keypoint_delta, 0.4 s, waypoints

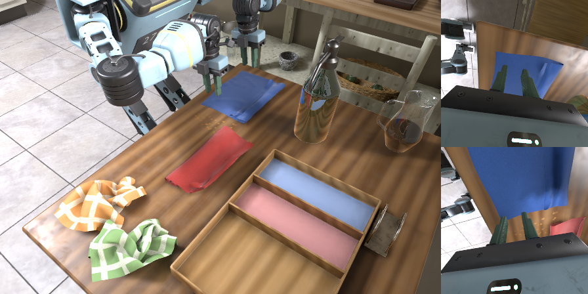R -27 628 890, 9 99 -9, 79 -12 -61, 30. L 103 626 1058, 10 99 -7, 79 -12 -60, 30. Base. Camera 1446, 0 71 71, 100 0 0

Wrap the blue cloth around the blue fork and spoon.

R497512502476496520477509520 L497512502476509518475496518
